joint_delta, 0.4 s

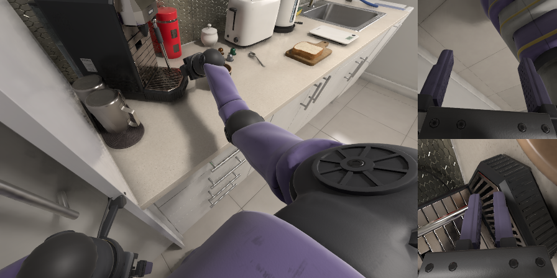R joints 53 22 10 56 28 -52 66, 581 -345 68, 86 -3 -51, -51 2 -86, 12. L joints 60 38 -84 142 61 -101 58, 199 69 -17, 0 0 -100, -67 -74 0, 68. Torso joints 375. Camera 99 -50 380, 47 -40 -79, -65 -76 0

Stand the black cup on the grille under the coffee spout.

R489560489589550399422519 L500500500501500500501500
